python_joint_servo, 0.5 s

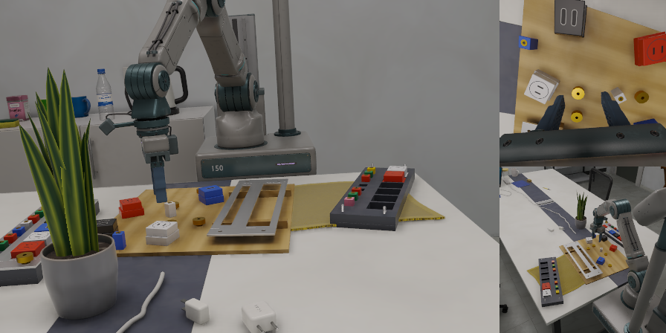R joints 10 42 -7 85 6 53 56, 626 -141 84, 0 0 -100, -96 -28 0, 55. Torso joints 430. Base. Camera 1643 87 355, -97 -4 -22, -3 100 -7
arm.servo_j([0.166, 0.733, -0.120, 1.488, 0.104, 0.929, 0.969])
arm.gripper.move(0.055)
torso.move(0.430)
base.move(0.000, 0.000, 0.000)

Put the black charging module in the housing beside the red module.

arm.servo_j([0.295, 0.931, -0.163, 1.155, 0.152, 1.068, 0.996])
